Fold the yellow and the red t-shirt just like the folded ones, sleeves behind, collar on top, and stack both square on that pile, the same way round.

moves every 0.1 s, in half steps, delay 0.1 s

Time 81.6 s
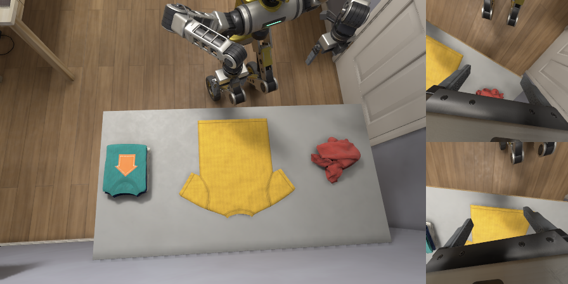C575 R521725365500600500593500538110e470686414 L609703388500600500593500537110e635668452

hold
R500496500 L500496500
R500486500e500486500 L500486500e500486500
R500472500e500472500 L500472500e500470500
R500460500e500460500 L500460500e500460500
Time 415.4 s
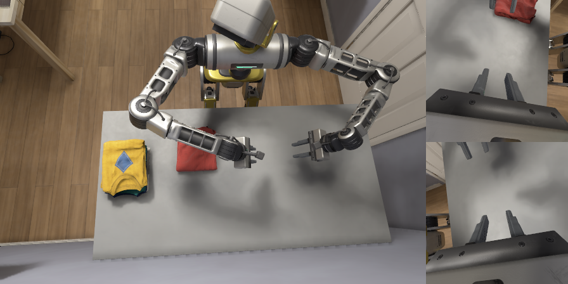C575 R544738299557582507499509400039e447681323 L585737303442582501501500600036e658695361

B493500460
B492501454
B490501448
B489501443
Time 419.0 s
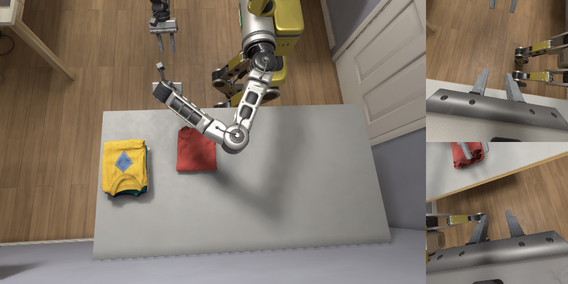C575 R455737415508582443400508498039e476681513 L460737375499582557600500502036e520695303

B535500500
B544500500
B552500500
B559500500
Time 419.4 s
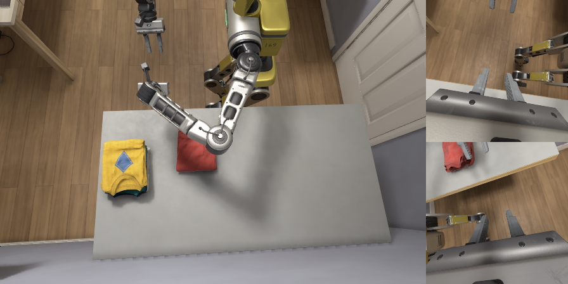C575 R437738414508582443400508498039e458681512 L442737374499582557600500502036e502695302

B564500500
B567500499
B568500499
B568500500
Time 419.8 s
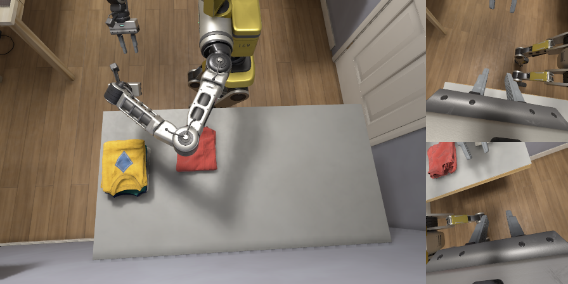C575 R409738413508582443400509498039e430681511 L414737373499582557600500501036e474695301

B565500500
B560500500
B554500500
B547500500
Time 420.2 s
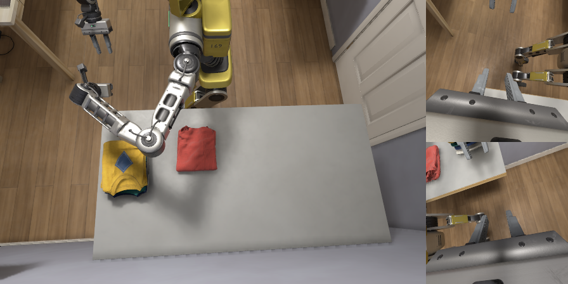C575 R382738412508582443400509498039e404681510 L388738372499582557600500501036e448695300

B537500500
B527500500
B516500500
hold
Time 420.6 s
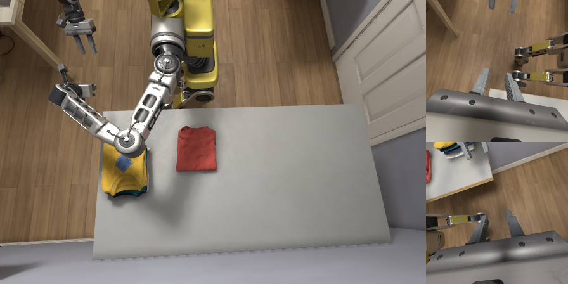C575 R370738412509582443400509498039e391681509 L375738372499582557600500501036e435695299

B501500504
B500500511
B502500519
B504500526
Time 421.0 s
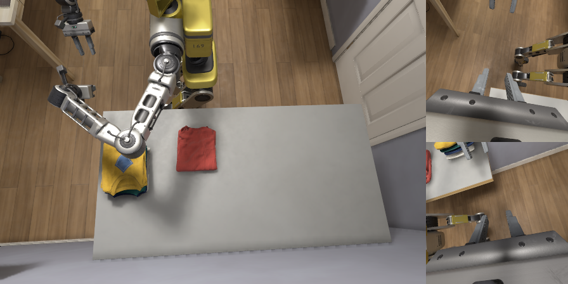C575 R370738409510582443401509495039e389681507 L376737369497582557600500504036e439695298

L502500499 B505500533
R500500497 B505500540
B506500546
B507501552
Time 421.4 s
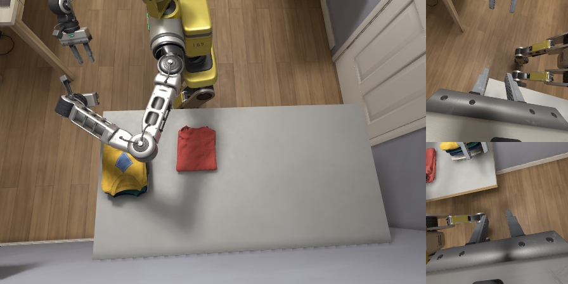C575 R371738397516582445402509484039e378681497 L381737358491582557599500516036e451695295

L500500500500498500500 B507501558
B508500563
L502500499 B508500568
B509501572
